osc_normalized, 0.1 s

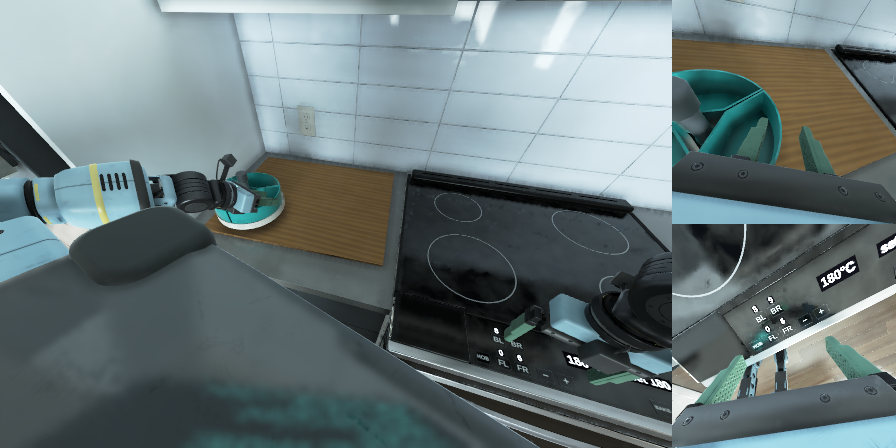R 380 -207 1015, 0 0 -100, 0 -100 0, 110. L 427 488 1026, 81 -12 -57, -13 -99 3, 45. Base. Head 32 45. Camera 91 43 1439, 60 37 -71, 53 -85 0

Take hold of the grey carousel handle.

[0.000, 0.000, 0.000, 0.000, 0.000, 0.000, -1.00, 0.000, 0.001, 0.080, 0.006, 0.003, -0.001, -0.18, 0.000, 0.000, 0.000, 0.000, 0.000]
